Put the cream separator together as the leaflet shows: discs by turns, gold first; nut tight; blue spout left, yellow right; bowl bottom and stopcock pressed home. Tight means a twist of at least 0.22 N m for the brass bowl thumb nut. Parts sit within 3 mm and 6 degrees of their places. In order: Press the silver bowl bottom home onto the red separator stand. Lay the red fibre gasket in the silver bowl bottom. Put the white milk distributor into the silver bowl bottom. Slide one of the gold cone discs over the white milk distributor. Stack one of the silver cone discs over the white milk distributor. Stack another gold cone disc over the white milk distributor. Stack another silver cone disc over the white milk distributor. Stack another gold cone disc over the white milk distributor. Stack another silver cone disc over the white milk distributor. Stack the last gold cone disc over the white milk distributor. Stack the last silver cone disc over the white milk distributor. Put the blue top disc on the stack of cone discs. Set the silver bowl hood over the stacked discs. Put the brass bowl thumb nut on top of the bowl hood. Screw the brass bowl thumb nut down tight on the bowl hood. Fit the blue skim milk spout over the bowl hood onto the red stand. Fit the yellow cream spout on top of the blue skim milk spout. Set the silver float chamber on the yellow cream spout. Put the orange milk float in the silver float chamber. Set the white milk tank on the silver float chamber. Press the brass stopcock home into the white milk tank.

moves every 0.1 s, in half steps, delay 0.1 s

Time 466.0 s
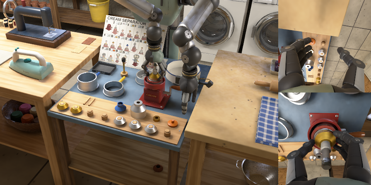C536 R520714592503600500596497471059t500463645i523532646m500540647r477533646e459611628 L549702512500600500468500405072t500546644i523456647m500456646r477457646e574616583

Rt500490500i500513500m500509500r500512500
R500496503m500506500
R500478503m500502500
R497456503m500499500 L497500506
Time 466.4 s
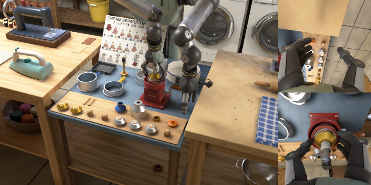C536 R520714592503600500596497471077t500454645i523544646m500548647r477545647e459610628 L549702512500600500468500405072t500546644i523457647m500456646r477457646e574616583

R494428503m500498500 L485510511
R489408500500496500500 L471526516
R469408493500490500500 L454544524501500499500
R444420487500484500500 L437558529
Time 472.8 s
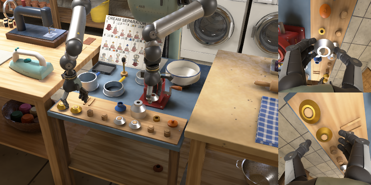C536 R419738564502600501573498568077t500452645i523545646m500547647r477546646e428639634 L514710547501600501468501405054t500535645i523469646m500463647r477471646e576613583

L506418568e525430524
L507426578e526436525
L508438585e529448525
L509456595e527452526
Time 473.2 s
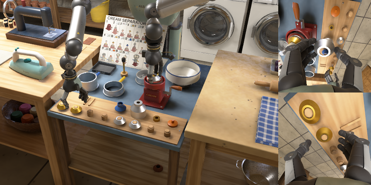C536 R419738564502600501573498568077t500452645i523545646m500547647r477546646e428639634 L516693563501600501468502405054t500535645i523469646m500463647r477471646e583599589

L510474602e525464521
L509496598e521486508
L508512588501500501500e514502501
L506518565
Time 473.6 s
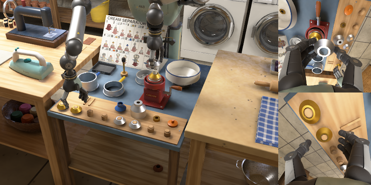C536 R419738564502600501573498568077t500452645i523545646m500547647r477546646e428639634 L518690584501600501468502405054t500535645i523469646m500463647r477471646e588594592

L504516543
L502508520
L501502507
hold
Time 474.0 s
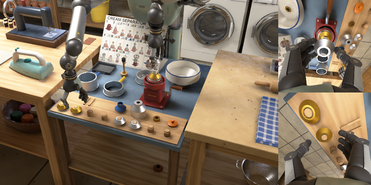C536 R419738564502600501573498568077t500452645i523545646m500547647r477546646e428639634 L519693591500600502468502405054t500535645i523469646m500463647r477471646e589595591

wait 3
L499498501
hold
L500498500
hold
hold
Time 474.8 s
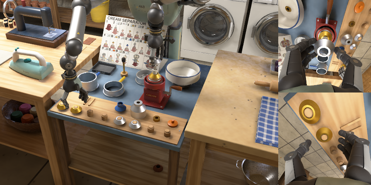C536 R419738564502600501573498568077t500452645i523545646m500547647r477546646e428639634 L519693591500600502468502405054t500535645i523469646m500463647r477471646e589595591

L500500503
R503506503t500503500i500498500m500497500r500497500 L500508503
R501518501t500502500m500499500r500499500 L499522501500500497500
R501526501t500506500i500496500m500498500r500497500 L499538501502500496500
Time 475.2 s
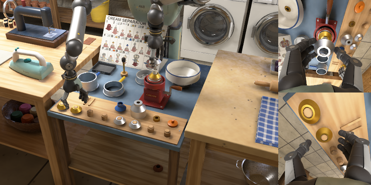C536 R419740564502600501573498568074t500454645i523544646m500545647r477545646e429640633 L519695591501600502468503405054t500535645i523469646m500463647r477471646e587597590

R501526501t500501500i500499500m500498500 L499554501
R501524504t500502500i500498500 L500562503
R501520504t500499500i500500501 L501560504
R501516504 L501548504
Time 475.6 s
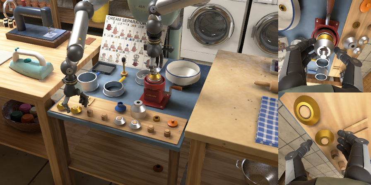C536 R419746564502600501573498568071t500456645i523542646m500544647r477543646e431645632 L519708591502600503468504405054t500535645i523469646m500463647r477471646e584604587

R501512504 L503534503e490518493
R501506504 L501518501e493510496
L500506503e496504498
L500500503
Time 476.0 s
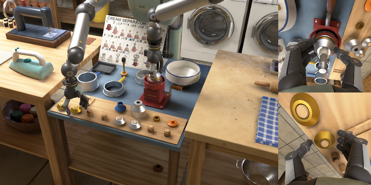C536 R419748564502600501573498568071t500455645i523543647m500544647r477543646e432646632 L519713591502600503468503405054t500535645i523469646m500463647r477471646e583606586

Ri500500499
hold
R500498506t500503500i500497500m500497500r500496500 Lt500496500i500501500m500506499r500501500
R500498506500498500500t500507500i500494500m500493500r500493500 L501500501t500501500i500501500m500501500r500501500
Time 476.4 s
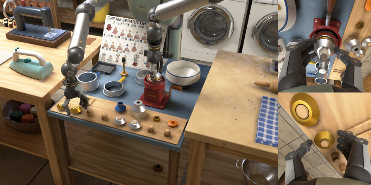C536 R419748564502600501573498568070t500456645i523542646m500543647r477542646e432646632 L519713591502600503468503405055t500536645i523469646m500463647r477471646e583606586

Rt500510500i500491500m500490500r500490500 Li500499500m500499500r500499500
R501498504500500500500t500511500i500490500m500489500r500495500 L500500503m500499500
Rt500505500i500495500m500495500r500495500 Lt500501500i500498500m500499500r500498500
R500498506t500501500i500499500m500499500r500499500 Li500498500m500499500r500498500
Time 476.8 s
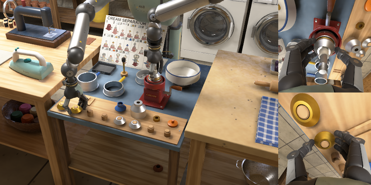C536 R419748564502600502573498569056t500463645i523533647m500536647r477534647e432647632 L519713591502600503468503405058t500537645i523468646m500462647r477470646e583606586

Rt500503499m500497499r500499500 Lt500505500i500494500m500495500r500494500
Rt500507499i500498500m500495499r500498500 Lt500508500i500489500m500492500r500488500
R501498504t500509498i500497499m500493499r500496499 Lt500510500i500488500m500490500r500486500
Lt500507500i500491500m500494499
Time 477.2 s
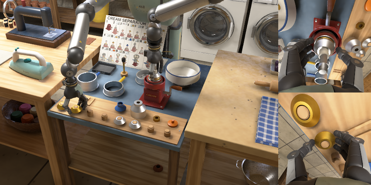C536 R418748564502600502573498569055t500465645i523531646m500537647r477532646e432647632 L519713591502600503468503405071t500543645i523459646m500454647r477460646e583606586

R501488504t500509499i500497500m500491499r500496500 L501488501m500498499
R501470504m500490499r500497500 L501468501m500501500
R510450507 L509454497500496500500m500502500
R528434512 L523450490500486500500
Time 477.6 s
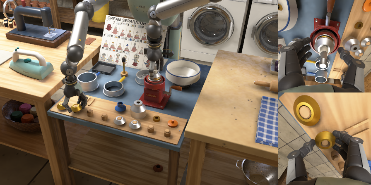C536 R419743564502600501573498569055t500465645i523530646m500537647r477530646e429642633 L519708590502600503469503405076t500547645i523455646m500453647r477455646e585604587

R549428517 L539460480500476500500
R566428521 L552480474499468499500
R576430523 L558494471499464499500e551504508
R577432521 L558498468499464499500e552506509
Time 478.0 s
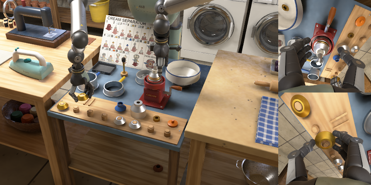C536 R432727568501600501572498569054t500465645i523530647m500537647r477530646e422630637 L529703585502600503491503400076t500547645i523454646m500454646r477454646e597602589

R577430521 L558498468499464499500e551508510
R578430523e513448502 L555498468499462499500
R578428523e520442501 L549496465497462500500
R576430523e527442500 L545498463497464500500
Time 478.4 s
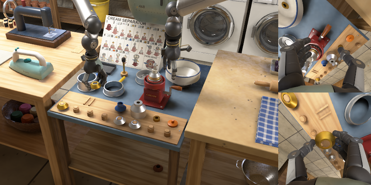C536 R449712572501600501573499569054t500465645i523530647m500537647r477530646e424618638 L541702577501600503519502402076t500547645i523454646m500454646r477454646e608605592

R577430521e533442500 L538498462499464499500
R578430523e537440501 L531498460499464499500
R578434523e537448501 L523498460499464499500
R581438523500502497500e542448502 L519498458499462499500
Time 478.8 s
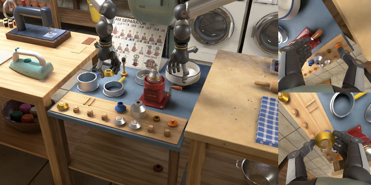C536 R466697577501600501572498569054t500465645i523530647m500537647r477530646e430605639 L549702568501600502545502411076t500547645i523454646m500454646r477454646e612606593

R587446526e547454500 L512498454499462499500
R591456527e547470495 L506496451499464499500
R594470527e547484489 L500496450497464500500
R598480529 L495498447497464500500
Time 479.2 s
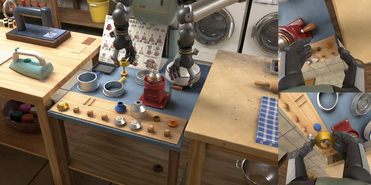C536 R487688582501600501573498568054t500465645i523530647m500537647r477530646e440597639 L550702556501600502569501428076t500547645i523454646m500454646r477454646e610608592

R598494529 L493500449499464499500
R599506531 L492498447499462499500
R595516529 L492498447497464500500
R590522526 L493498446497464500500
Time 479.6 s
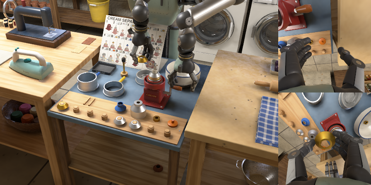C536 R508689588501600502573498568054t500465645i523530647m500537647r477530646e452598634 L549702544500600502586501449076t500547645i523454646m500454646r477454646e603609589

R571520521 L495498447499464499500
R550516519 L493498449499464499500
R528508512i500498499 L493498449497464500500
R510502505 L492498447497462500500
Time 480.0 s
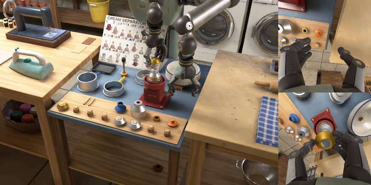C536 R520693591502600502573498568054t500465645i523530646m500537647r477530646e460601632 L548702532500600501597500475076t500547645i523454646m500454646r477454646e595612585

L493498449497462500500
L493498449499462499500
L495498450499466499500
L493498452497468500500
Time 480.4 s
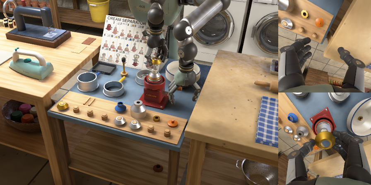C536 R521693591502600502573498568054t500465645i523529646m500537647r477530646e460601632 L547702520500600501600500503076t500547645i523454646m500454646r477454646e583616583

R498498504 L496498460497472500500
L497496473497480500500
L499496487500488500500
L499498499
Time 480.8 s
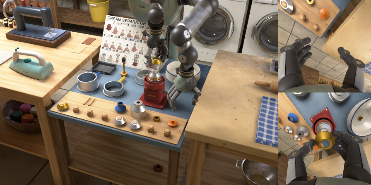C536 R521693591502600502573498568054t500465645i523529646m500537647r477530646e460601632 L546702512500600501598500519076t500547645i523454646m500454646r477454646e572620582

hold
L500498506
hold
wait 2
R496498501 L500498508
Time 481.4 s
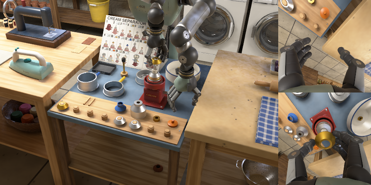C536 R521693591502600502573498568054t500465645i523529646m500537647r477530646e460601632 L546702512500600501598500519076t500547645i523454646m500454646r477454646e571620582

hold
hold
L498496507
hold
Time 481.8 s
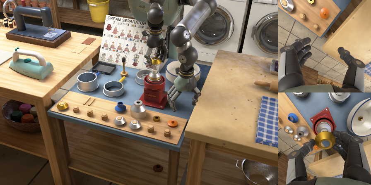C536 R520693591502600502573497568054t500465645i523529646m500537647r477530646e460601632 L546702513500600501598500519076t500547645i523454646m500454646r477454646e572620582

R497500503
R497512503
R494528503
R496546504
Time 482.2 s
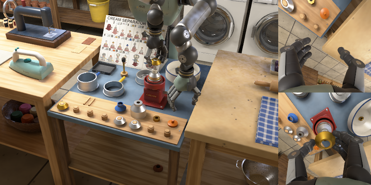C536 R520696591502600502573498568054t500465645i523529646m500537647r477530646e459603631 L546702513500600501598500519076t500547645i523454646m500454646r477454646e572620582

R497556503
R500556503e508532488
R499550501e510526490
R500538503 Le499498501
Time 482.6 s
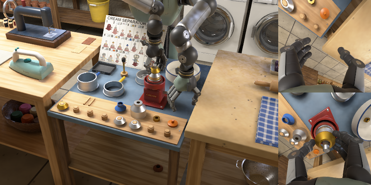C536 R519708591502600502573497568054t500465645i523529646m500537647r477530646e460609629 L546702513500600501598500519076t500547645i523454646m500454646r477454646e572620582

R498524504 L500498506
R498512504
hold
hold
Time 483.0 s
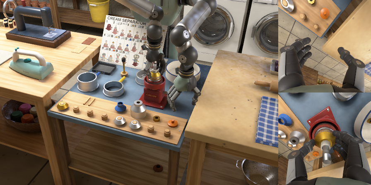C536 R519712591502600502573497568054t500465645i523529646m500537647r477530646e460611628 L546702513500600501598500519076t500547645i523454646m500454646r477454646e572620582

hold
Rt500504500i500499500m500495500r500499500 Lt500497500i500503500m500503500r500503500
R499500501t500501500i500499500m500499500r500499500 Li500502500m500502500r500502500
Rt500499500i500501500m500501500r500501500 Lt500499500
Lt500499500i500501500m500501500r500501500
Rt500499500i500502500m500501500r500502500
Rt500499500i500502500m500501500r500502500 Lm500501500
Rt500495500i500505500m500505500r500506500 Lm500501500
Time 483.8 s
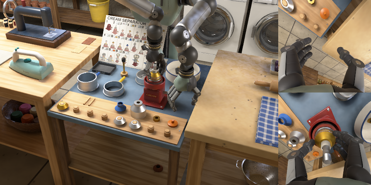C536 R519712591502600502573497568058t500463645i523531646m500539647r477532646e460612628 L546702513500600501598500519072t500545645i523457646m500456646r477456646e572620582

R498498504t500492499i500511500m500508499r500510500
Rt500490499i500513500m500510499r500513500
R500494503t500492500m500506500
R500478503i500506500m500502500
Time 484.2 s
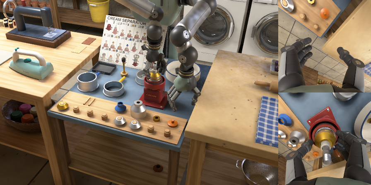C536 R519712591502600502573497568074t500456645i523542646m500547646r477542647e460611628 L546702513500600501598500519071t500545645i523457646m500456646r477457646e572620582

R496460504m500499500 L498500507
R476452512500498500500t500499500m500498500 L484506512
R451452521500496500500m500498500 L465514519497502500500
R425466531500494500500 L444524528499504501500
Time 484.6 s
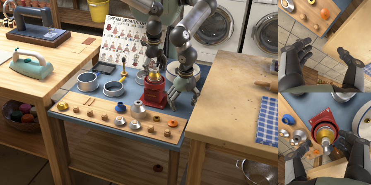C536 R516704592502600501572498569077t500453645i523546646m500547647r477546646e454605631 L544703514500600500598500519071t500545645i523457646m500457646r477457646e572620582

R407482538500492500500 L428534534500506500500e472516499
R400492539500492500500 L417540537500506500500e459520500
R397496536501492501500 L411542539499506501500e455522501
R398502529501492501500 L414542539499506501500
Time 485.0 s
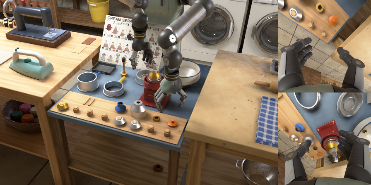C536 R496700600502600501568498573077t500453645i523546646m500547647r477546646e434602638 L527711520500600500599500515071t500545645i523457646m500457646r477457646e566623582

R400506522500492500500 L417538537499506501500
R396512512500492500500e432502541 L414542536501506501500
R394520503501492501500e442506537 L412542538501506501500
R398526493501492501500e455512528 L415540538499506501500
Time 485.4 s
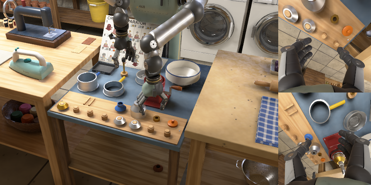C536 R474702603501600502564498577077t500453645i523546646m500546647r477546646e419602648 L508721528499600501599501511071t500545645i523457646m500457646r477457646e554630584

R402530482500492500500 L414542536499506501500
R408534474500492500500 L417540537499506501500
R409540467500492500500 L415542538499506501500
R415544464499492501500 L422540534499506501500
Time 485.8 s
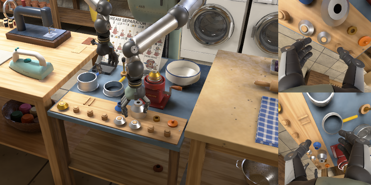C536 R452710598502600502559497581077t500453645i523546646m500546647r477546646e411607652 L489730536499600500600501506071t500545645i523457646m500457646r477457646e537638590

R417544460499494501500 L429536533e407556562
R415544459499494501500e492546488 L445526526500504500500e427546557
R418542459499492501500e495550486 L467512517499504501500e458532537
R418542462499492501500e498556483 L488504511e482518516
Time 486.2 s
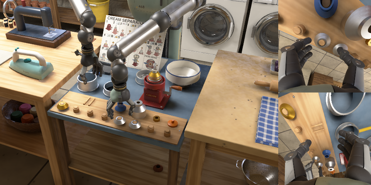C536 R433720589502600502554497584077t500453645i523546646m500546647r477546646e409616650 L474738541499600500600501502071t500545645i523457646m500457646r477457646e522647601

R419542460499492501500e505556479 Le496508504
R418544459500492503500e514562474
R419542460499492501500
R424540462499494501500
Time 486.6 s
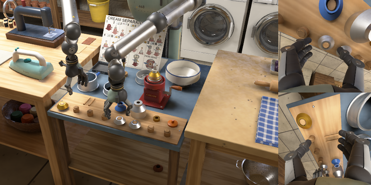C536 R414730580502600503549497587077t500453645i523546646m500546647r477546646e411628646 L473738542498600500600502502071t500545645i523457646m500457646r477457646e521648601

R430536466499494501500e544562462
R449526474e542562463
R467516485499498501500e538546473
R485506492499498501500e528528480
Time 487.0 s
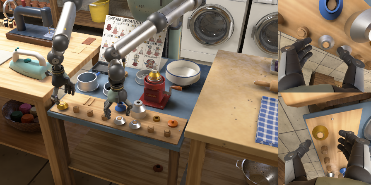C536 R400738573502600502546497589077t500453645i523546646m500546647r477546646e418638639 L473738542498600500600502502071t500545645i523457646m500457646r477457646e521648601

hold
R503496503
hold
hold
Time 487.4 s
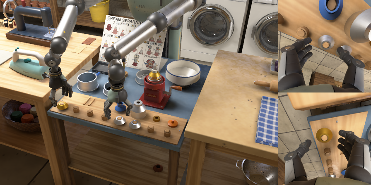C536 R399738572501600502545498589077t500453645i523546646m500546647r477546646e419639639 L473738542498600500600502502071t500545645i523457646m500457646r477457646e521648601

hold
R506496503 L507498504
R507496504 L510496505
R507496504 L511496506
hold
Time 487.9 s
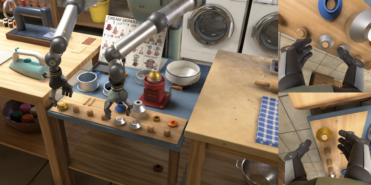C536 R399738572501600502545498589077t500453645i523546646m500546647r477546646e419639639 L474738541498600500600502502071t500545645i523457646m500457646r477457646e522647601

L505498506
hold
L505502506
L507522504e503512500
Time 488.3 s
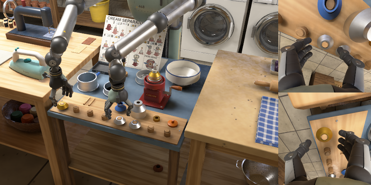C536 R400738572501600502545498589077t500453645i523546646m500546647r477546646e419639639 L474738541498600500600502502071t500545645i523457646m500457646r477457646e522648601

R504498504 L508544503e503526503
L510546505
L505532506
L504514504
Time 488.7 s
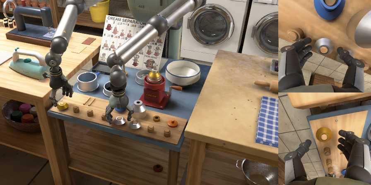C536 R400738572501600502545498589077t500453645i523546646m500546647r477546646e419639639 L474747541498600500600502502071t500545645i523457646m500457646r477457646e522652602

hold
hold
hold
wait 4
L506496503500498500500t500497500i500504500m500504500r500504500
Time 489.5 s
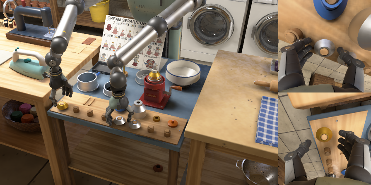C536 R400738572501600502545498589077t500453645i523546646m500546647r477546646e419639639 L474748541498600500600502502071t500545645i523457646m500457646r477457646e522653602

Lt500493500i500507500m500507500r500507500e503498497
Lt500490500i500510500m500510500r500510500
Lt500492500i500506500m500506500r500506500
Lt500496500i500502500m500502500r500502500
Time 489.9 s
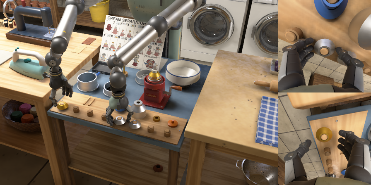C536 R400738572501600502545498589077t500453645i523546646m500546647r477546646e419639639 L474748541498600500600502503057t500539645i523464646m500464647r477464646e522652601

L505498506500502500500t500494499i500502500m500503500r500502500
Lt500492499i500503500m500505500r500503500
Lt500493499
Lt500492499i500504500m500509499r500505500
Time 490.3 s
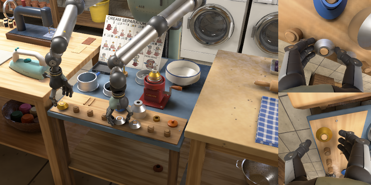C536 R400738572501600502545498589077t500453645i523546646m500546647r477546646e419639639 L474748541499600500600501502055t500536645i523467647m500463647r477467646e522652601

L505494506i500504500m500510499
L504478504t500492499m500511499
L507458504i500503499m500512498r500503499
L516440515t500491498i500503499
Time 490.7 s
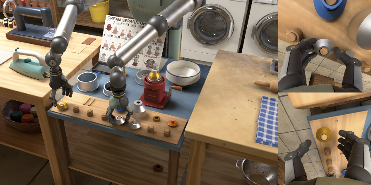C536 R400738572501600502545498589077t500453645i523546646m500546647r477546646e419639639 L474745541498600500600502502054t500535645i523470647m500463647r477470646e523648600

L527424526
L537416537
L542414545e586416458
L545414551
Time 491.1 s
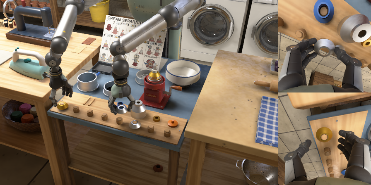C536 R400738572501600502545498589077t500453645i523546646m500546647r477546646e419639639 L480729547498600499600502502054t500535645i523470646m500464647r477471646e542628588

L543416553
L543414553503500500500
L545414551
L546416550e556436505
